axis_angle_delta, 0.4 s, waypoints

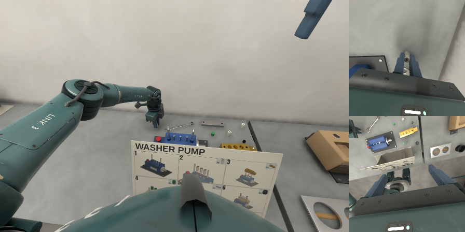R 356 -216 544, 0 0 -100, 0 -100 0, 110. L 592 162 28, 0 1 -100, 97 -25 0, 14. Base. Head 6 45. Camera 110 9 590, 70 8 -71, 11 -99 0

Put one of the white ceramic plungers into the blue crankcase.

left position: -5.7 -5.1 13.2; rotation: 0.00 -0.01 1.00 7.1; gripper: 1.0
base: 0.0 0.0 0.0
